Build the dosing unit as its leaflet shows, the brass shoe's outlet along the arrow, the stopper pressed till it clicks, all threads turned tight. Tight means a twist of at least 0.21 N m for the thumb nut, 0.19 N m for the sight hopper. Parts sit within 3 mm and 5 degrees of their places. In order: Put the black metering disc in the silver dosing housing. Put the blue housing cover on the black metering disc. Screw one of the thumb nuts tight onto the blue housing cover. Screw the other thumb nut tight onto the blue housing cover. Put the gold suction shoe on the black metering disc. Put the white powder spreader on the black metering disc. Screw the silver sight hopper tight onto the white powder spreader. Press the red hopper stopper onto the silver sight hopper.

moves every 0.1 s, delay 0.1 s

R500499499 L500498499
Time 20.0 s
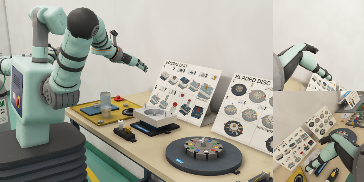C516 R496565586520544588587533464081t513490603i518589604m503590605e460515487 L417556698585483450460540418081t513510603i518411604m503411605e308578667

R499497498 L499496498
R499492498e497493500 L499492498e499495500
R499486498e494484501 L498486498e499490501
R498480498e493477502 L498481498e498485501
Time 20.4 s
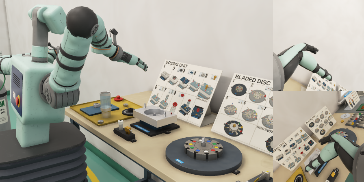C516 R496563586520544588587533464081t513490603i518589604m503590605e459514487 L417554698585483450460540418081t513510603i518411604m503411605e307577667

R498477498e493475502 L498477497e499482502
R499474498501500499500e492475501 L499473498501500499500e499479503
R499475498e493476500 L500474499e499479503
R500476498500500500500e495477501 L500476499e499480502
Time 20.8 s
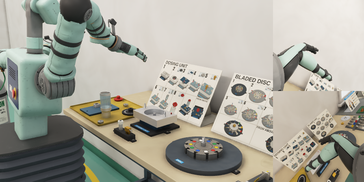C516 R496553585520543588588532464081t513490603i518589604m503590605e456504488 L416544697585482450460541418081t513510603i518411604m503411605e307569667

R501478499e496476502 L500478499e499480501
R501479499e496477502 L501478499e499480501
R500480498e498479501 L501479499e499482501
R500479498e500479500 L500479498e499481501
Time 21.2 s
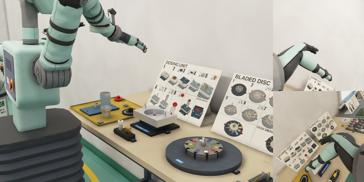C516 R496544585520543588588532464081t513490603i518589604m503590605e454493488 L417534697585482450460541418081t513510603i518411604m503411605e306560668

R501478499e500478501 L500478498500500501500e499479501
R501478499e500478501 L501478499e499479501
R500479499e501479500 L501479499e500480501
R500479499e501479500 L501478499e500480501
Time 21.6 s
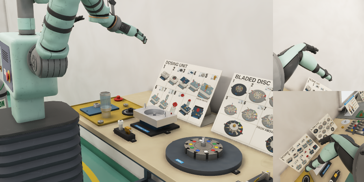C516 R496534585520543588588532464081t513490603i518589604m503590605e454484488 L417525697585483450460540418081t513510603i518411604m503411605e306552669

R501480499e501479501 L501479499e500480501
R501479499e501479501 L501479499e500479501
R501479499e501479500 L501479499e500479501
R501479498e501479500 L501479499e500480500
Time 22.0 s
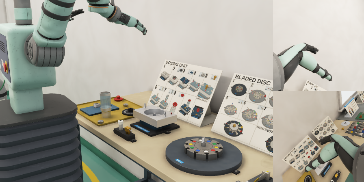C516 R496525586520543588588532464081t513490603i518589604m503590605e454475488 L417516697585483450460541418081t513510603i518411604m503411605e306543669

R501479498500500501500e501479501 L500478499e500479500
R501481499e501479502 L500479499e499479500
R501485499e502480503 L501484499e500482500
R501490499e503485503 L501490499e500488500
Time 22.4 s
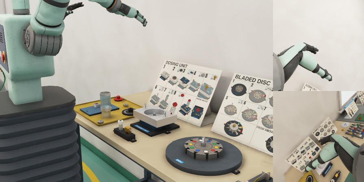C516 R496517585520543588587533464081t513490603i518589604m503590605e454466489 L417508697585483450460541418081t513510603i518411604m503411605e306533670

Re502493502 L501495499
R500499499
hold
hold
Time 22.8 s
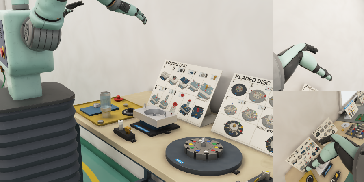C516 R496516586520543588587533464081t513490603i518589604m503590605e455461489 L417507698585483450460540418081t513510603i518411604m503411605e306530670

hold
hold
B502498493
B505495481
B509491466
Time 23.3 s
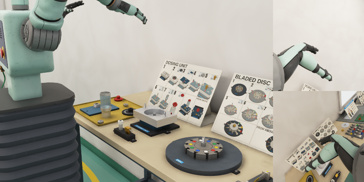C516 R496515585520543588587533464081t513490603i518589604m503590605e455462489 L418507697585483449459540418081t513510603i518411604m503411605e308530670

B512487453
L506498498500500501500 B515483443
B517481435
B518480429
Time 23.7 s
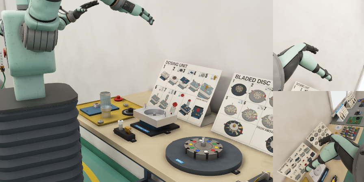C516 R505515568532543584581533452081t513490603i518589604m503590605e451462478 L442506690577483439449540424081t513510603i518411604m503411605e329530678

B518480428
B518480430
B517481435
B515484443
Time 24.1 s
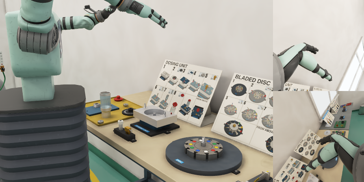C516 R515516536551543574568533434081t513490603i518589604m503590605e440462460 L484507669560483422432540439081t513510603i518411604m503411605e374530685

B512487454
B509491467
B505495481
hold
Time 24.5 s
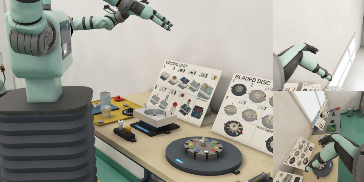C516 R518516518560543568559533427081t513490603i518589604m503590605e434462454 L502506654550484415425540448081t513510603i518411604m503411605e391530684

hold
hold
hold
hold
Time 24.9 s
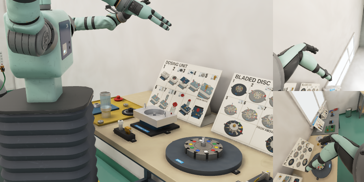C516 R516515518561543567559533426081t513490603i518589604m503590605e433462454 L503506654549483415424540448081t513510603i518411604m503411605e393530684

hold
hold
hold
hold
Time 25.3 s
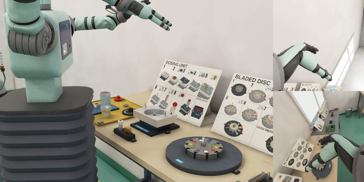C516 R517516517560543567558533426081t513490603i518589604m503590605e434462454 L503506654550483415424540448081t513510603i518411604m503411605e393530684

hold
hold
hold
Li501500500m501500500
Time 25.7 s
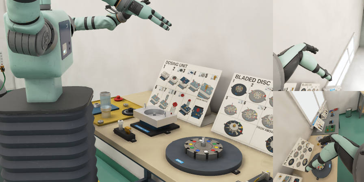C516 R516515518560543567559533426081t513490603i518589604m503590605e434462454 L503506654550483415424540448081t513510603i518411604m503411605e393530684

Li502500500
Lm502500500
hold
hold
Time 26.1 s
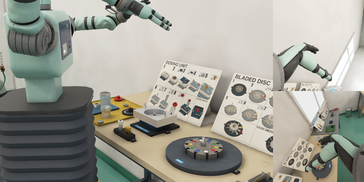C516 R517515517560543567559533426081t513490603i518589604m503590605e434462454 L503506654550483415424540448081t513510603i520411604m505411605e393530684

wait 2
L501500500500499500500
L504507506502495502500
L508522517504488507500
L512541529507481513500
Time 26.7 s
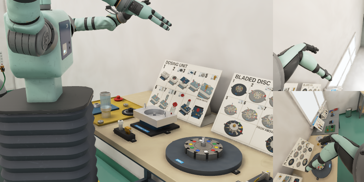C516 R517515517560543567559533426081t513490603i518589604m503590605e434462454 L504508655553485416426540446081t513510603i520411604m506411605e393531684

L512561537510477520500
L507580538511477527500
L499593531512482532500e490532488
L491597518512489535500e492534486
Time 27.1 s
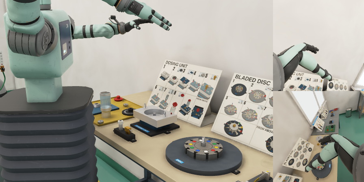C516 R517515518560543567559533426081t513490603i518589604m503590605e434462454 L509536671576513436436528429081t513510603i520411604m506411605e389542681

L484590503510497534500e495531486
L481575494508502530500e497526487
L483555489506505523500e499519490
L489531491503504514500e500510495
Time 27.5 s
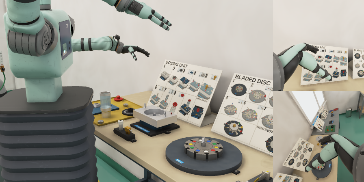C516 R517515518560543567559533426081t513490603i518589604m503590605e434462454 L503577675564556447433507426081t513510603i520411604m506411605e386556675

L495512496501502506500e501503499
L499501498501501502500
L500498499
hold
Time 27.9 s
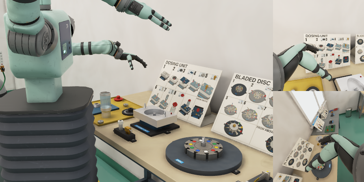C516 R517515517560543567558533426081t513490603i518589604m503590605e433462454 L500586673554565446429500429081t513510603i520411604m506411605e386559673

hold
hold
L500497499
L500496498
hold
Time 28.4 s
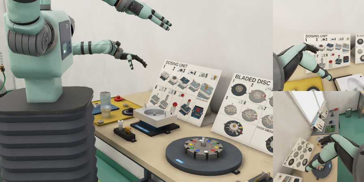C516 R517515517560543567559533426081t513490603i518589604m503590605e433462454 L500585673554565446429500429081t513510603i520411604m506411605e386559673

hold
L498504500501500501500t500499501i500502501m500502500
L496510500502501502500t500495502i500505502m500503501
L495512501502501502500t500481504i500512503m500510501
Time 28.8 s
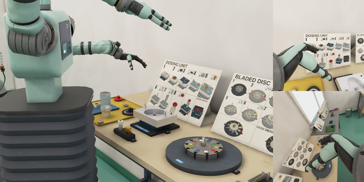C516 R517515517560543567559533426081t513490603i518589604m503590605e433462454 L499587673553566447429500429081t513510603i520412605m506411605e386559673

L494513501502501502500t500496501i500505501m500504500
L494514501502501502500t500499499i500501499m500503499
L494514501502501502500t500497500i500498500m500501500
L494514501502502502500t500502499i500498499m500501500
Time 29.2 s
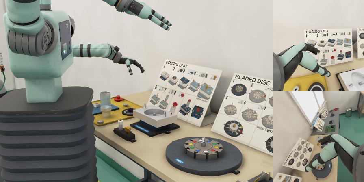C516 R517515517560543567559533426081t513490603i518589604m503590605e433462454 L497594674550569448428500431071t513502605i520419606m506417605e385559672

L494514501503502502500t500498500i500503500m500505500
L494514501503501503500t500499499i500502499
L494514501503501503500i500504499m500504500
L494513501502501502500t500497500i500502498m500504500
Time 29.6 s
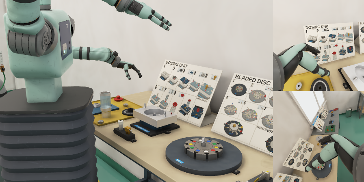C516 R517515518560543567559533426081t513490603i518589604m503590605e433462454 L494601675546573450426500432065t513499605i520422607m505422605e384559672

L494513501502501502500t500496500m500505500
L495514501503502502500t500496500i501504499m500505500
L494515501503502502500i501502500m500505500
L493516501503501503500t500496500i500504500m500504500
